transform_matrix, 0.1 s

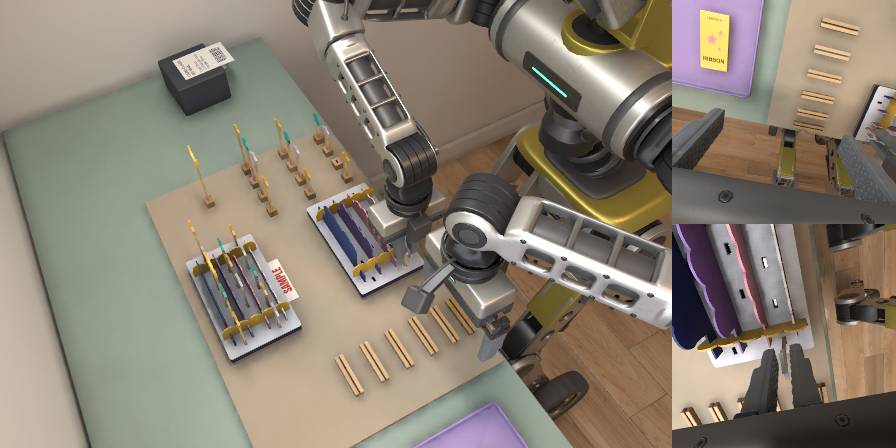R 354 9 79, 0 1 -100, -100 1 0, 13. L 404 207 221, 0 0 -100, -2 -100 0, 110. Base. Camera 684 481 920, -24 -55 -80, -88 47 -6
right matrix: -0.007 -1.000 0.002 0.354 -1.000 0.007 0.006 0.009 -0.006 -0.002 -1.000 0.079; gripper: 0.013
left matrix: 1.000 -0.017 0.003 0.404 -0.017 -1.000 -0.002 0.207 0.003 0.002 -1.000 0.221; gripper: 0.110
base: 0.000 0.000 0.000

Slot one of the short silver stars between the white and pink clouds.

right matrix: -0.007 -1.000 0.002 0.354 -1.000 0.007 0.006 0.009 -0.006 -0.002 -1.000 0.081; gripper: 0.018
